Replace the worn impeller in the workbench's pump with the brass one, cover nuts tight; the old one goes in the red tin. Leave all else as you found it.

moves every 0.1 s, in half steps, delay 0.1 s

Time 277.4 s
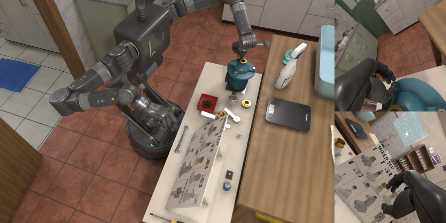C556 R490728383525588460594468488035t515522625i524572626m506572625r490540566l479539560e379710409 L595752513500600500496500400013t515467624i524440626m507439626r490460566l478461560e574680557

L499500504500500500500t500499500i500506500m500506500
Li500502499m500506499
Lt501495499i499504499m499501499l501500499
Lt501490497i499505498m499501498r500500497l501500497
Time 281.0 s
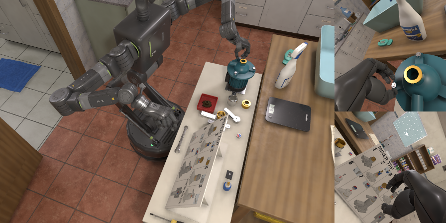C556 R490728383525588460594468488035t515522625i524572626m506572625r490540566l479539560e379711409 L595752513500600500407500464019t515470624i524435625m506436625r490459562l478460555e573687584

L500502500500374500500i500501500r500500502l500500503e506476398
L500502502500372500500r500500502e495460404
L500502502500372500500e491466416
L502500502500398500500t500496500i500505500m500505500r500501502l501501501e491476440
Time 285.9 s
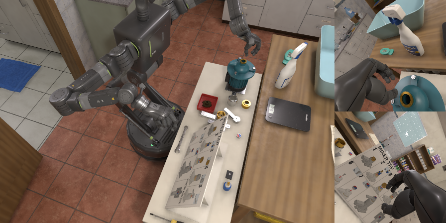C556 R490728383525588460594468488035t515522625i524572626m506572625r490540566l479539560e379711409 L604736500500600500408499460021t515471624i524435626m506435625r490460566l479461559e571672571

L526500464502382500500e494520359
L524502465500386500500
L523524471500396498500
L520548477500412498500
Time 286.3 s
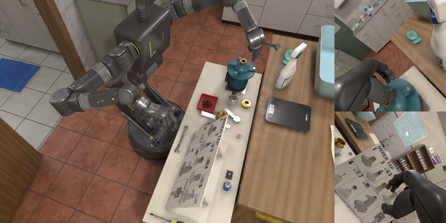C556 R490728383525588460594468488035t515522625i524572626m506572625r490540566l479539560e379711409 L608736493499600500461500408021t515471624i524435626m506435625r490460566l479461559e571675544

L514566486500444500500
L507566495498474500500
L502554502
L501542504t500498500i500503500m500502500
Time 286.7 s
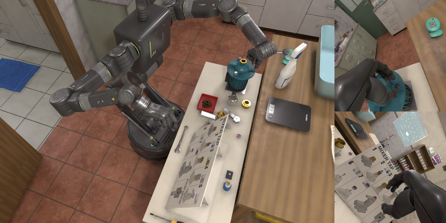C556 R490728383525588460594468488035t515522625i524572626m506572625r490540566l479539560e379711409 L610748490499600500494500400021t515471624i524435626m506435625r490460566l479461559e571687531

L502524502t500495500i500505500m500505500e499504496
Li500506500e497498495
L500500502t500495500i500506500m500505500
Lt500501500i500506500m500505500
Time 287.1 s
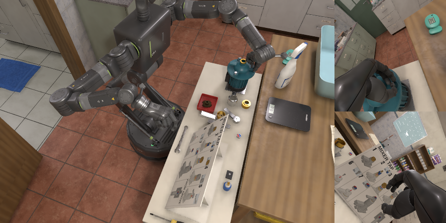C556 R490728383525588460594468488035t515522625i524572626m506572625r490540566l479539560e379711409 L611752490500600500494500400012t515467625i524441626m506440625r490460566l479461559e571689531

Li500506500m500505500
Li500501499m500505500
Lm500505500
Lt500497499i499504499m500500499
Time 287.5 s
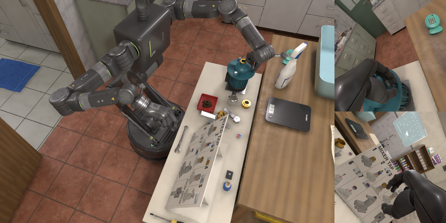C556 R490728383525588460594468488035t515522625i524572626m506572625r490540566l479539560e379710409 L611752491500600500494500400009t515469625i524444626m506445625r490460566l479461559e571689531

Lt501492498i499506499m500501499r500500498l500500499
Lr500500497l500500497
Lt500495499m500502499
Lr500500497l500500497
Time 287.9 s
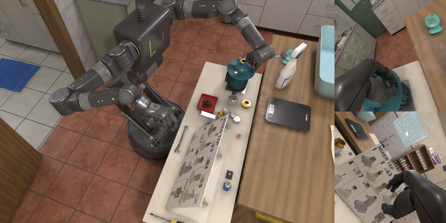C556 R490728383525588460594468488035t515522625i524572626m506572625r490540566l479539560e379710409 L611753491500600500493500400007t515467624i524445626m506445625r490460564l479461557e571689531

Lr500500497l500499498
Lt501495499
Lr499499498l500499499
L500498500500522500500t501494499l500499499
L500498500500570500500i499506498m500503499
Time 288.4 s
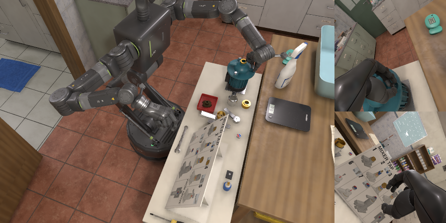C556 R490728383525588460594468488035t515522625i524572626m506572625r490540566l479539560e379710409 L611753491500600500493500400007t515467624i524445626m506445625r490460561l479460555e571689531

L500498502500612500500r500499498l500500499
L499498504500634500500i498506498e515450598
L502498502500638500500m500502499
L500498502500638500500i498506498e508468613
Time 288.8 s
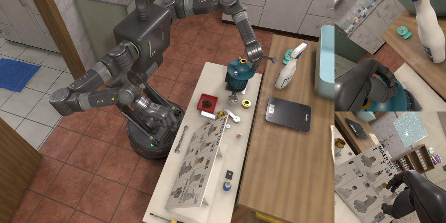C556 R490728383525588460594468488035t515522625i524572626m506572625r490540566l479539560e379710409 L611753490500600500439500421005t516466624i525446626m506446625r490458559l478459553e573683543

L500498502500638500500
L498498502500638500500e502498626
L498498502500632502500
L498500502498618502500e496520599
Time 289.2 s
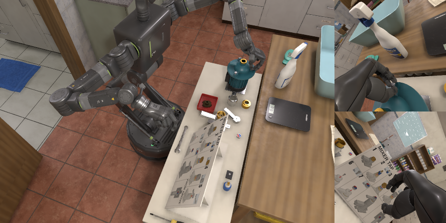C556 R490728383525588460594468488035t515522625i524572626m506572625r490540566l479539560e379711409 L611752490500600501400500498006t517466625i524445626m506446625r490458558l478459553e574679565

L500500502498608502500
L500498502498598500500t498496498
L500498502498588500500
L500498502500580502500t499495498i498507497
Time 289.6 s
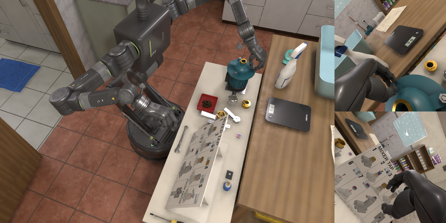C556 R490728383525588460594468488035t515522625i524572626m506572625r490540566l479539560e379710409 L611753490500600501424500566006t517466624i525444627m506446625r490458558l478459553e573683580

L500498502500578502500e508552515
L500498502500580502500e511580508
L500500502500584502500e515594492
L500498502500582502500t500497499i499505498l501500500e514586478
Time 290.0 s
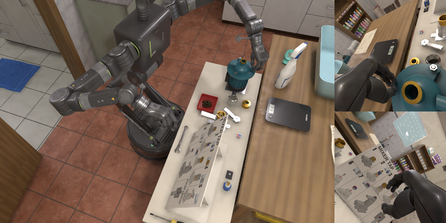C556 R490728383525588460594468488035t515522625i524572626m506572625r490540566l479539560e379711409 L611752490501600501467500594006t516465624i524444626m506445625r490458558l478459553e574692584

L500498502498562500500i499506498r500500501
L500498502498536500500t500498500i499504499m500501500e505534483
L498496502500510500500t500499500i499501500r499500500l499500500
L500496502500490500500t500501500i500498500m500499500r500500499
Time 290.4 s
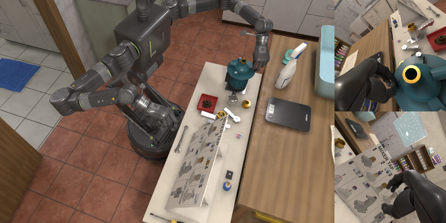C556 R490728383525588460594468488035t515522625i524572626m506572625r490540566l479539560e379711409 L611752490500600500508500600006t516466624i525445626m506446625r490458559l479459553e576704581

L500496502500460500500i500498500e495476521
L499496504500432500500t500502500i500497500m500498500
L498494502500416500500t500503500i500497500m500497500l501500500
L498496502500412500500t500505500i500494500m500493500r500500501l501500501
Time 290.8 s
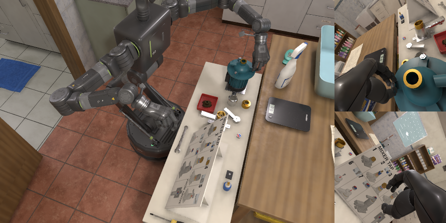C556 R490728383525588460594468488035t515522625i524572626m506572625r490540566l479539560e379710409 L611752490500600500487500599010t516467624i525441626m506444625r490458558l477459553e575702584

L500496500500412500500t500503500i499493499m500492499r500500503e498464498
L500498500500410500500t499501500i499496499r500500504l500500503
L500498500500404500500m500498500r500500504
L500498498498396500500i500501500e510476449
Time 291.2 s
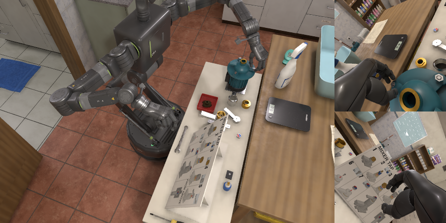C556 R490728383525588460594468488035t515522625i524572626m506572625r490540566l479539560e379711409 L610752491500600501436499577021t516471624i524435625m506435625r490459561l478460555e575696585

L502498498498386500500r500500502l500500502
L502500500500376500500r500500502
L502500500502366500500e510492384
L500500500502362500500r500501501l501500501
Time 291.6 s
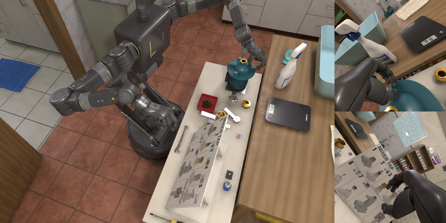C556 R490728383525588460594468488035t515522625i524572626m506572625r490540566l479539560e379711409 L611752491500600499401500516020t515471624i524436625m506435625r490459564l478460558e577692573

L500500500502360500500r500501501e496504372
L498504502502360502500l501501501e484488372
L498504502502362502500e472472370
L498502502502362500500e465480377
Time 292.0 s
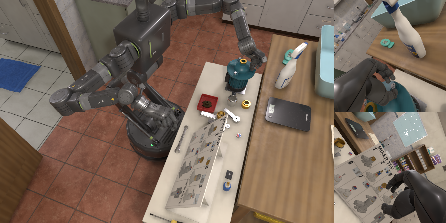C556 R490728383525588460594468488035t515522625i524572626m506572625r490540566l479539560e379711409 L611752491500600500426500433020t515471624i524436625m506435625r490460566l479460559e577692550

L498500502500380500500t500497500i500505500m500504500l500501501e471504400
L500500502500426500500t500496500
Li500505500m500505500
Lt500497500i500506500m500505500
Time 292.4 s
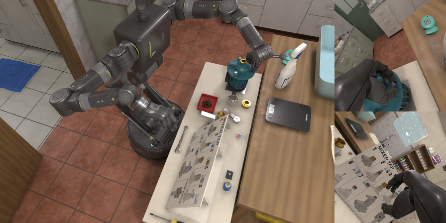C556 R490728383525588460594468488035t515522625i524572626m506572625r490540566l479539560e379711409 L610752490500600500491500400015t515468624i524439626m506438625r490460566l479461560e572690532

Lt500497500i500505500m500505500
Lt500501500i500506500m500505500
Li500506500m500505500
Lt500497499i499502499m500501499
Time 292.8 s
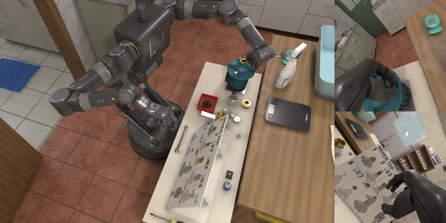C556 R490728383525588460594468488035t515522625i524572626m506572625r490540566l479539560e379711409 L611752491500600500493500400008t515467624i524445626m506444626r490460566l478461560e572691532

L500500500t500492498i498503498m500502498r500500498l501499498
Li498502497r500500497
L498500500500518500500i499501498r500500497l501500497
L500498502500564500500t501495499i500503498r500500497l500500497
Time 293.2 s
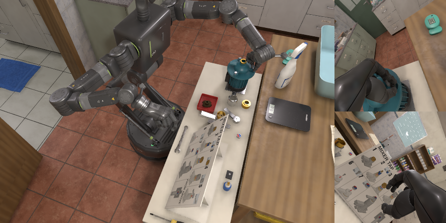C556 R490728383525588460594468488035t515522625i524572626m506572625r490540566l479539560e379711409 L611753491500600500493500400006t515466624i523446627m506444625r490460564l479461558e572691531

L502498502498608500500m500502499r500500497e514452575
L501498504498632500500i499505498r500500497l500500498
L500498502500638500500t500495499r500499498l500499498e512456603
L500498502500638500500
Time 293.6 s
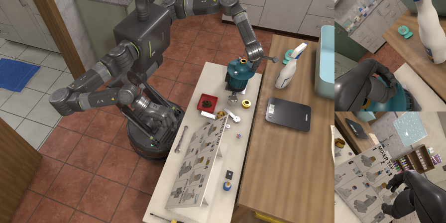C556 R490728383525588460594468488035t515522625i524572626m506572625r490540566l479539560e379710409 L611753490500600500441500419006t515466624i524446626m506444625r490460560l479461555e574684543

L498498502500636500500e506482618
L498498502500638500500m500503499r500499499l500499499
L498498502500634500500
L500500502500622502500i499503499e496522605
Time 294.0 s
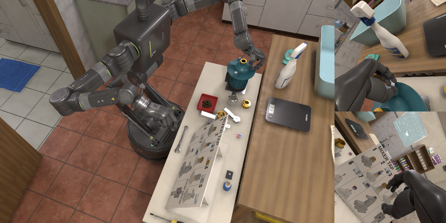C556 R490728383525588460594468488035t515522625i524572626m506572625r490540566l479539560e379710409 L611753490500600501400500495006t516466624i524445625m506444625r490459559l478459554e575681564

L500500502498612502500
L500500502498600500500
L500500502498590500500
L500500502500582502500
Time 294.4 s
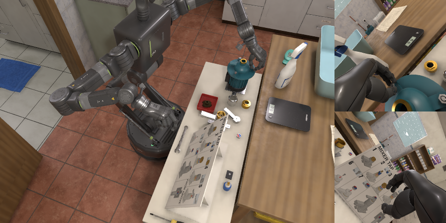C556 R490728383525588460594468488035t515522625i524572626m506572625r490540566l479539560e379710409 L611752490500600500424500565006t516465624i524445626m506444625r490458559l478459553e574685581

L502500502500578502500
L502500502500580502500e510568504
L500498502500582502500e513584492
L500500502500582502500t498495498e514586478
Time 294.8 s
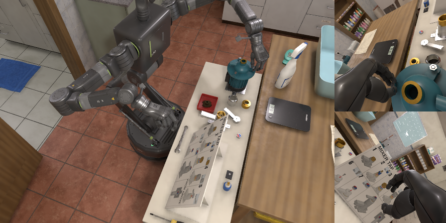C556 R490728383525588460594468488035t515522625i524572626m506572625r490540566l479539560e379711409 L611752490501600501467500594006t516465624i524445626m506444625r490458559l478459553e574693584

L500500502500562502500
L500500502498538500500
Lt499496499i500503500l501501500
Ll501501501
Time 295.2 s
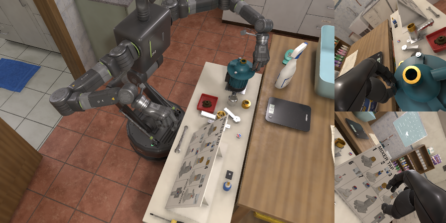C556 R490728383525588460594468488035t515522625i524572626m506572625r490540566l479539560e379711409 L611752490500600500508500600006t515465624i524445626m506444625r490458559l478459553e576704581

Li500502499r500500501
hold
Li499502499
L500498502502498500500t500498500i499501500m500502500
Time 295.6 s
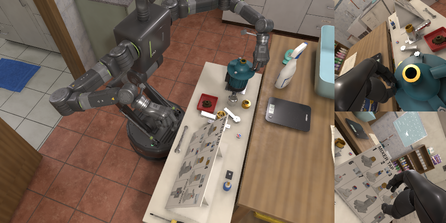C556 R490728383525588460594468488035t515522625i524572626m506572625r490540566l479539560e379711409 L611752490500600499510501600006t515466624i524445626m506444625r490458559l479460554e576704580

L500498502502492500500t500501500i500500501m500501500r500500499
L500496502500472500500i500499500m500499500
L502496502500444500500t500502500i500499500m500498500e491476531
L499494504500424500500t500502500i500498500
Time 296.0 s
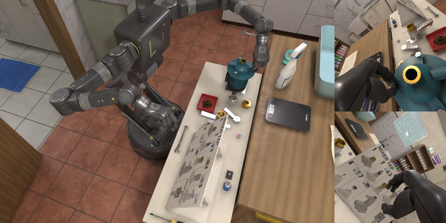C556 R490728383525588460594468488035t515522625i524572626m506572625r490540566l479539560e379711409 L611752490500600500503500600008t515467624i524444626m506443626r491458559l479460554e576704581

L500494502500414500500t500503500i500497500m500497500
L500496500498412500500t500504500i500491499m500494499r500500502l500500502e495462507
L500498498498410500500t500502500i499492498m500495499l500500503e497458491
L500498500500406500500i499495499
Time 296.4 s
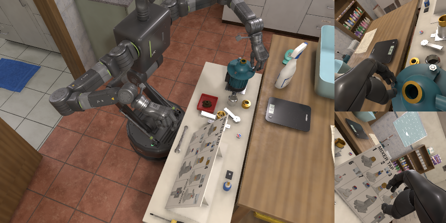C556 R490728383525588460594468488035t515522625i524572626m506572625r490540566l479539560e379711409 L610752491500600501454499589016t514470624i524439626m506439626r491458559l479460554e575697586

L500498500500400500500t501500500i499500500r499500502
L502500500500392500500l500500502e510478435
L502500498500382500500i500501500r500500502
L502498498500370500500r500500502
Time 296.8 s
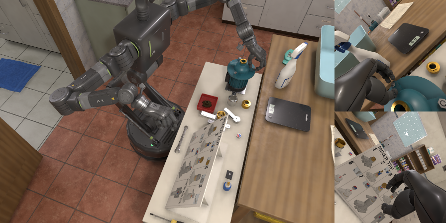C556 R490728383525588460594468488035t515522625i524572626m506572625r490540566l479539560e379710409 L610752491499600500410499544020t515471624i523435625m506435625r490458562l479460557e576692579

L500498498500364500500r500500502l500501501e505492377
L500500500502360500500
L500502502502360500500r500501501e492506373
L498504502502360502500r500501501l501500501e480492371
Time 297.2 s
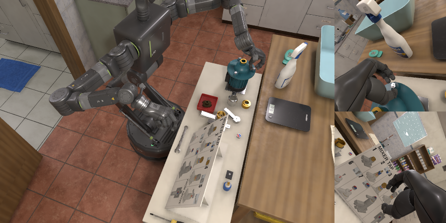C556 R490728383525588460594468488035t515522625i524572626m506572625r490540566l479539560e379710409 L611752490500600499408500462020t515471624i523436625m506435625r490459564l478461559e577690559

L498504502502362502500e471488378
L500500502502364500500t500499500i500501500m500501500r500501501e464494385
L498502502502402500500t500496500i500504500m500505500r500500501
L500498502500450500500t500496500i500504500
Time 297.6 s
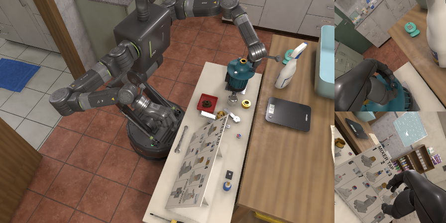C556 R490728383525588460594468488035t515522625i524572626m506572625r490540566l479539560e379711409 L611753490500600500472500404020t515471624i523436625m506436625r490460565l479461560e573689536

Lt500496500i500505500m500505500
Lt500496500i500505500m500505500
Lt500496500i500505500m500505500
Lt500501500i500505500m500505500
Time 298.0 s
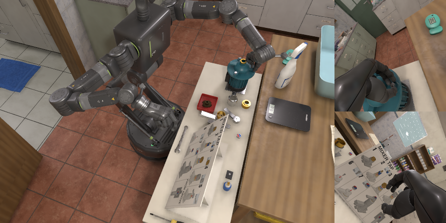C556 R490728383525588460594468488035t515522625i524572626m506572625r490540566l479539560e379710409 L611753490500600500494500400010t515467624i524442625m506442625r490460566l479461560e571691531

Li500505500m500500499
Lt500494498i500501499m500502498r500500499l500500499
Lt500490498i499501499m500503499r500500497l500500497
L500498500500504500500t500494499
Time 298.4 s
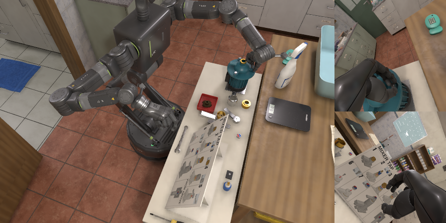C556 R490728383525588460594468488035t515522625i524572626m506572625r490540566l479539560e379710409 L611753491500600500494500400008t515467624i524445626m506443625r490460566l479461560e572691531

L500498502500540500500i499502499r500500497l500500497
L502500502498588500500r500500497e512458554
L501498504498624500500r500499498l500499498
L502498502498636500500t500495499i499504499m500502499r500499498
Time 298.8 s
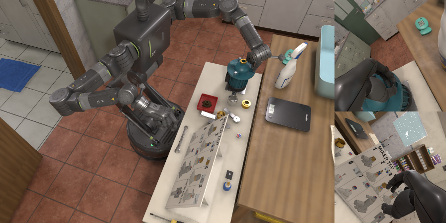C556 R490728383525588460594468488035t515522625i524572626m506572625r490540566l479539560e379710409 L611753490500600500470500405006t516465625i524444625m506444625r490460562l478460556e572688536

L500498502500638500500t500493498m500503499r500499498l500499498e513468609
L500500502500638500500i500503499
L498500502500638500500r500499498e505492622
L500500502500636500500t499493498l501500499
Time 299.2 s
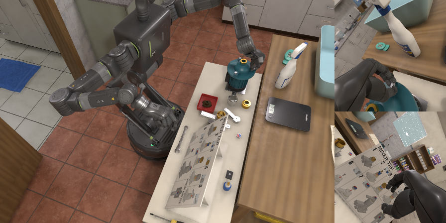C556 R490728383525588460594468488035t515522625i524572626m506572625r490540566l479539560e379711409 L611752490500600500407500463006t516466625i523445625m507444626r490459559l478459554e575681556

L500500502500628500500e495510611
L500500502498618500500
L500500502498606502500i499502499m499503498
L500500500498594502500
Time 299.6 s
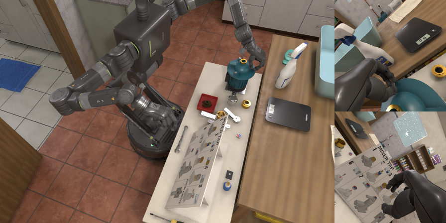C556 R490728383525588460594468488035t515522625i524572626m506572625r490540566l479539560e379711409 L611752491500600501411500545006t516465624i524444625m507444626r490458558l479459553e574682576

L500498500500584502500
L500498500500578500500i499505498m500504498
Re502500500 L500498500500580500500e508556511
L502498500498582500500t499494498i499504499e512576500
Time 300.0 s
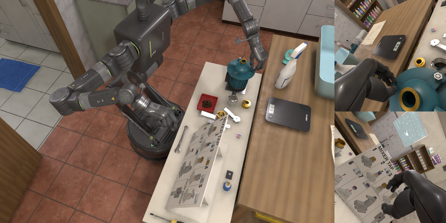C556 R490728383525588460594468488035t515522625i524572626m506572625r490540566l479539560e379711409 L610753490500600501449499586006t515464624i524444625m506444625r490458558l479459553e574688584

L502498502498586500500e515586484
L500498502498574500500e512570476
L500498502500550500500
Lt499497499i500502499m500502499
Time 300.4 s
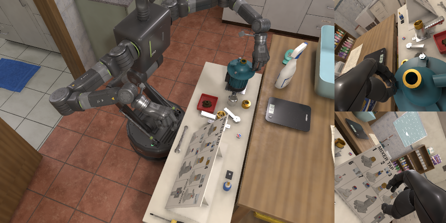C556 R490728383525588460594468488035t515522625i524572626m506572625r490540566l479539560e379710409 L611752490500600500499500600005t515465624i524444625m506444625r490458558l479459553e576702582

L500496502500500500500t501500500i500499500m500500501
L500496502500474500500t500501500m500499500
L500496502500446500500t500501500i500498500m500498500e491472529
L500496502500424500500t500502500i500498500m500498499
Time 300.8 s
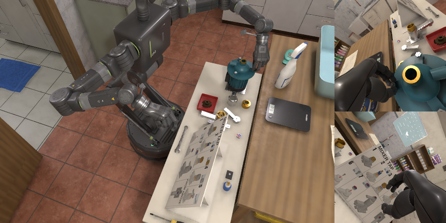C556 R490728383525588460594468488035t515522625i524572626m506572625r490540566l479539560e379711409 L611752490500600500503500600008t516466624i524443625m506443626r490458558l479459553e576703581

L500494502500414498500t500503500i500497500m500497500
L500496500500412500500t500504500i500494500m500494500r500500502l500501502
L500498500500410500500i500494500r500500503l500500503e499462492
L500500500498406500500i500497500r500500504l500500503
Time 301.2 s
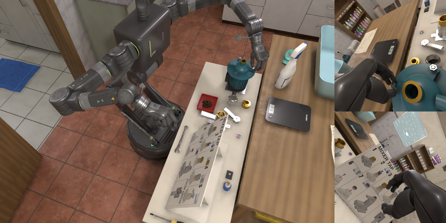C556 R490728383525588460594468488035t515522625i524572626m506572625r490540566l479539560e379711409 L610752491500600501454499589015t515469624i524439625m506439625r490458559l479460553e575697586

L500498500500400500500r499500503l500500503
L500498498500392500500e510476437
L502498498500382500500r500500502l500500502
L502498498500370498500e509478392
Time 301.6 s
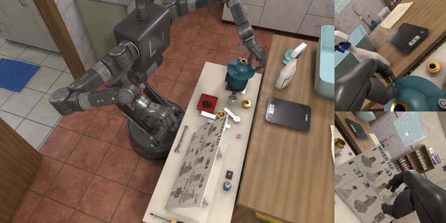C556 R490728383525588460594468488035t515522625i524572626m506572625r490540566l479539560e379710409 L610752491499600500410499544019t515470624i524436625m506436625r490458563l478460557e576692579

L502500500500364500500l500501501
L500500500502360500500r500501501
L500502502502360500500e492510371
L498504502502362502500r500501501l501500501e482498374
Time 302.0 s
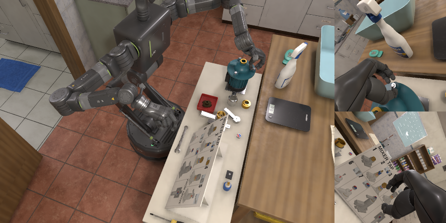C556 R490728383525588460594468488035t515522625i524572626m506572625r490540566l479539560e379711409 L611752490500600499408500461020t515471624i524436625m506436625r490458564l478461559e577690559

L497504504502360502500r500501501l501500501e471488378
L498502502500364500500t500498500i500502500m501502500e467500387
L498498500500402500500t500495500i500505500m501505500
L500498502500452500500i500505500m500505500
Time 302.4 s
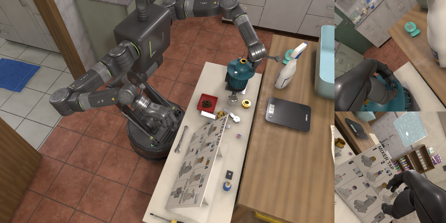C556 R490728383525588460594468488035t515522625i524572626m506572625r490540566l479539560e379711409 L611753491500600500472500404019t515470624i524436625m506437625r490460566l479461560e573689536

L499500504t500495500i500505500m500505500
Lt500495500i500505500m500505500
L500500502500500500500t499500500i500505500m500505500
Li500506500m500501500
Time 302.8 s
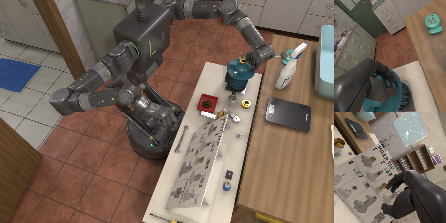C556 R490728383525588460594468488035t515522625i524572626m506572625r490540566l479539560e379710409 L610752490500600500493500400008t515466625i524443626m507443626r490460566l479461560e572691532

Lt500494498i499502499m500502498
Lt501489497i499502498m500503498r500500498l500500498
Lt501491498i499501499r500500497
L500498502500504500500t500493498r500500497l500500497
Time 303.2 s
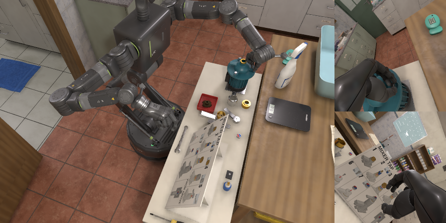C556 R490728383525588460594468488035t515522625i524572626m506572625r490540566l479539560e379710409 L611753490500600500494500400006t515465625i524445625m507444625r490460565l479461559e572691531

L501498504498540500500r500500497
L501498504498588500500i499503499l500500498e513458561
L501498504498624500500r500499498l500499498
L502498502500636500500t500493498
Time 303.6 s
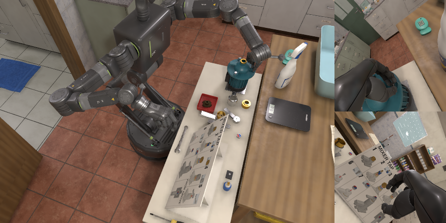C556 R490728383525588460594468488035t515522625i524572626m506572625r490540566l479539560e379710409 L611753490500600500470500405006t515465624i524444626m507444625r490460562l479461556e573688536

L502498502500638500500t500492498i499503499r500499498l500499498e513470609
L500498502500638500500
L500498502500638500500r500499498e503488620
L500500502500636500500
